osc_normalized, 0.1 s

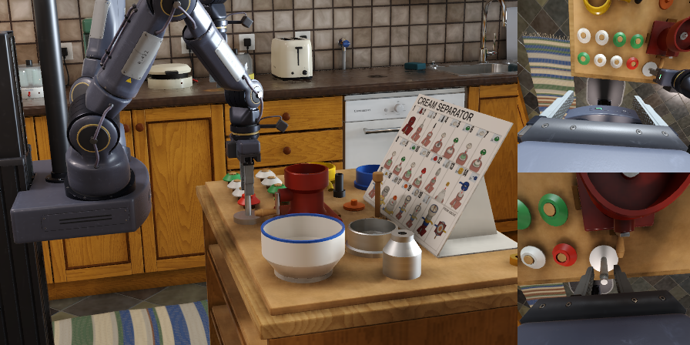R 399 -176 878, 0 0 -100, 0 -100 0, 36. L 374 50 1107, 0 0 -100, 0 -100 0, 110. Base. Camera 106 -1705 1328, 20 95 -26, 98 -22 -4

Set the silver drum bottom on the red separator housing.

[-0.002, 0.001, -0.004, 0.000, 0.000, 0.000, 0.34, 0.000, 0.000, 0.000, 0.000, 0.000, 0.000, -1.00, 0.000, 0.000, 0.000]
